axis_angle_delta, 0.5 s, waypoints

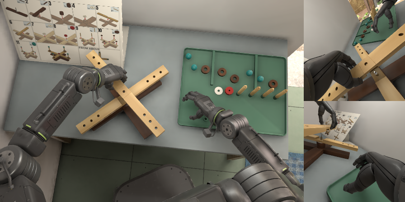R 358 -256 61, 22 44 -87, 97 -8 21, 57, tips 12 4 105, 17 73 105, 3 74 105, -11 74 102, -23 76 91. L 525 -52 133, -6 -2 -100, -26 96 -1, 30, tips 13 -17 105, 17 -60 105, 3 -60 105, -10 -60 102, -23 -55 92. Base. Camera 187 -37 1130, 23 -10 -97, -40 -92 0

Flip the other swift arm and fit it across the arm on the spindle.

right position: 0.0 0.0 0.0; gripper: 5.7; thumb: 0.0 0.0 0.0; index: 0.0 0.0 0.0; middle: 0.0 0.0 0.0; ring: 0.0 0.0 0.0; little: 0.0 0.0 0.0
left position: -0.5 0.9 -1.8; rotation: 0.16 -0.72 -0.68 7.4; gripper: 1.5; thumb: 0.0 -3.0 -1.1; index: 0.0 1.7 -0.5; middle: 0.0 1.0 -0.3; ring: 0.0 0.4 -0.1; little: 0.0 0.0 0.0
base: 0.0 0.0 0.0
